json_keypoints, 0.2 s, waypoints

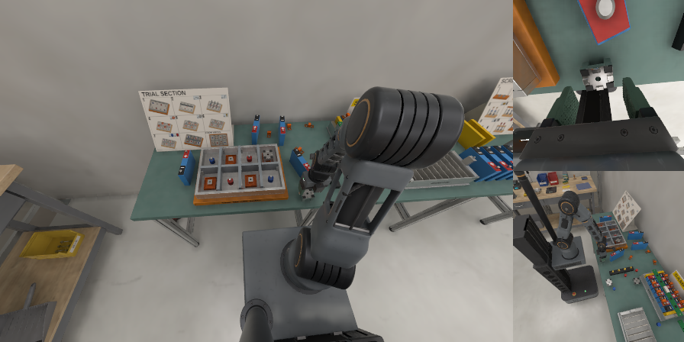R 336 -96 78, 1 0 -100, 5 -100 0, 70. Base. Head -5 56. Camera 11 160 718, 56 -5 -83, -9 -100 0
{"arm": {"points": [335.0, -95.6, 197.7, 333.4, -51.1, 77.5, 338.1, -140.8, 77.8]}, "base": [0.0, 0.0, 0.000], "head": [-0.088, 0.972]}

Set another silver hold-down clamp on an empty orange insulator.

{"arm": {"points": [335.4, -95.6, 185.1, 334.1, -51.1, 64.9, 338.4, -140.8, 65.2]}, "base": [0.1, 0.0, 0.000], "head": [-0.089, 0.970]}
